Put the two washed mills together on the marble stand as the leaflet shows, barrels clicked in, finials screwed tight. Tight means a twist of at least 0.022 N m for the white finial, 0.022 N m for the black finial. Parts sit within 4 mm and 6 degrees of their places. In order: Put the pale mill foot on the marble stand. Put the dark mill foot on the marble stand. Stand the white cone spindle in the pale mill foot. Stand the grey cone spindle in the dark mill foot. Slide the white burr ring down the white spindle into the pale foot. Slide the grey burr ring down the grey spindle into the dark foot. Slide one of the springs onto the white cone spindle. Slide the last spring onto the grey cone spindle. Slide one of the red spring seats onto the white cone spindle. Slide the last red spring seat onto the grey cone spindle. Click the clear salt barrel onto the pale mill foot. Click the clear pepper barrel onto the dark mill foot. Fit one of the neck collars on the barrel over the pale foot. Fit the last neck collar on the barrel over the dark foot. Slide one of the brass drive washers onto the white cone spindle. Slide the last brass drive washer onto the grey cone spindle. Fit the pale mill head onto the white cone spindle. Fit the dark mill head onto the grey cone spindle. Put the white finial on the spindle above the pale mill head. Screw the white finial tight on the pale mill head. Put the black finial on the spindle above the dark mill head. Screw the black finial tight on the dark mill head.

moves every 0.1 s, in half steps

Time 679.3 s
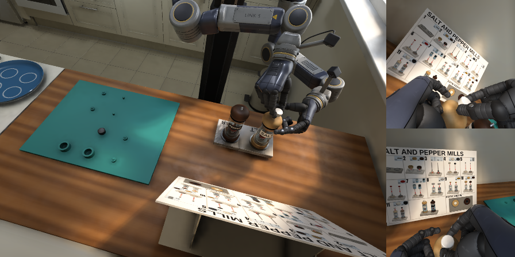C555 R567609340531588464424500435009t515529625i515563625m507545563r490543556l478542551e500580402 L568618340402521499499500600050t515498624i515408625m506456574r490460566l479461559e596625439

R496498502e498492496
R496492502 Lm500500501
R498498502
R498506502
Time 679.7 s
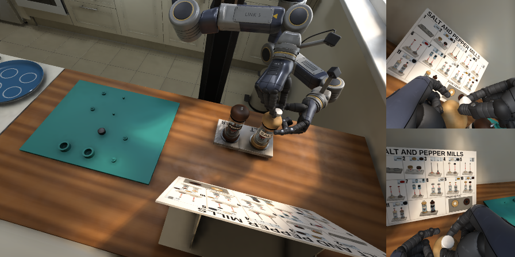C555 R567608340531588464424500435009t515529625i515563626m507545563r490543556l478542551e499579401 L568618340402521499499500600050t515498624i515408625m506457574r490460566l479461559e596625439

R498508502
hold
hold
R498504502502502500500
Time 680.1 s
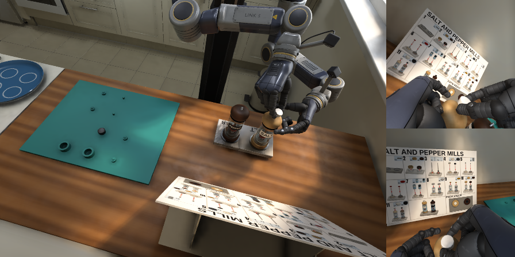C555 R567609340531588464424500435009t515529625i515563625m507545563r490543556l478542551e499579401 L568618340402521499499500600051t515498624i515408625m506457575r490460566l479461559e596625439

hold
hold
R498496506
R498492506 Lm500500499
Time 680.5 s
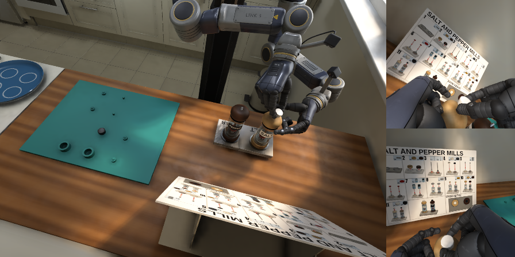C555 R567608340530588464424500436009t515529625i515563625m507545563r490543556l478542551e500579401 L568618340402521499499500600051t515498624i515408625m506457575r490460566l479461559e596625439

R500498504
R500506504
R500508504
hold
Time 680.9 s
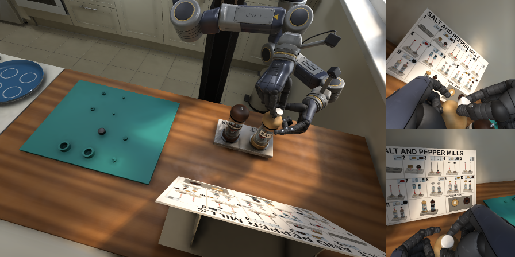C555 R567609341531588464424500435009t515529625i515563625m507545563r490543556l478542551e500579401 L568618340402521499499500600051t515498624i515408625m506456574r490460566l479461559e596625439

Lm500500501
hold
R496504502
R496496504
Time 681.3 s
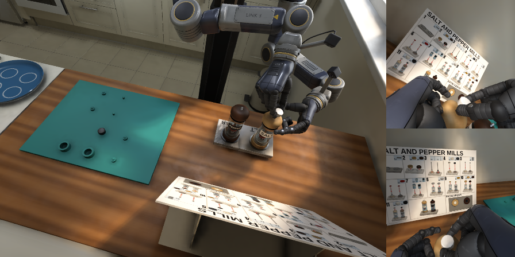C555 R567609340531588464424500435009t515529625i515563625m507545563r490543556l478542551e500579401 L568618340402521499499500600051t515498624i515408625m506457574r490460566l479461559e596625439

R494492504
R494498504t501510497i501492498
R496506504
R498508504
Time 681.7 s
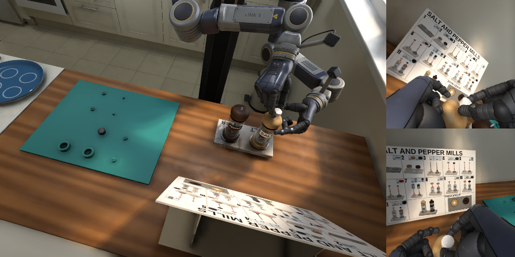C555 R567609341530588464424500436009t515530624i515563626m507545563r490543556l478542551e500580401 L568618340402521499499500600051t515498624i515408625m506457574r490460566l479461559e596625439

hold
hold
hold
hold
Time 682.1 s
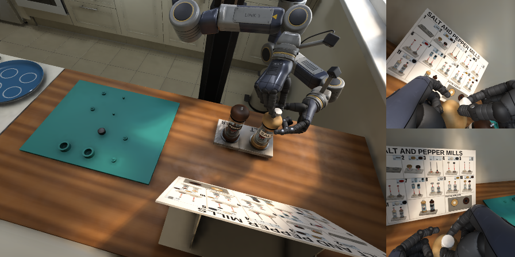C555 R567609341531588464424500435009t516530624i515563626m507545563r490543556l478542551e499580402 L568618340402521499499500600051t515498624i515408625m506456574r490460566l479461559e596625439

R498498502
R498492502
R498488502 L500500502
R500486502 L502498502
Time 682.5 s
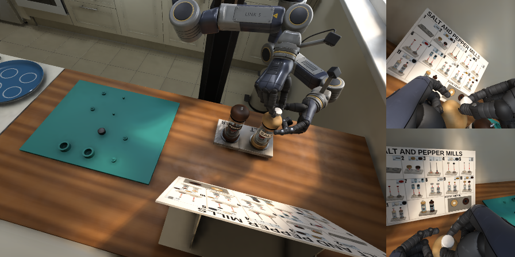C555 R566608341530588464424500436009t516530624i515563626m507545563r490543556l478542551e500579401 L568618340402521499499500600051t515498624i515408625m506456574r490460566l479461559e596625439

R502490502 L504498504
R504494502 L506498504
R504496502 L506498502
L506498502
